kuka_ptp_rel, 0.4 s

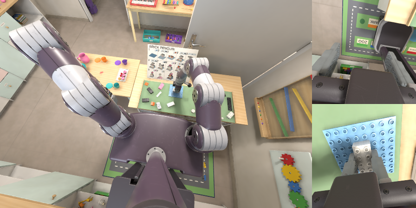R joints -11 68 21 68 0 23 -78, 495 -101 35, -1 0 -100, 100 -1 -1, 30. L joints 49 18 32 123 -1 8 -49, 233 390 207, 0 0 -100, -1 -100 0, 94. Torso joints 841. Base. Camera -2 11 894, 36 6 -93, 16 -99 0

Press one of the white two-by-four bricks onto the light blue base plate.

R: PTP_REL {A1 -0.06, A2 0.23, A3 -0.09, A4 -0.22, A5 0.00, A6 0.16, A7 0.04}
R: GRIP(41.5)
L: PTP_REL {A1 -0.03, A2 0.02, A3 0.00, A4 -0.03, A5 -0.04, A6 0.01, A7 0.08}
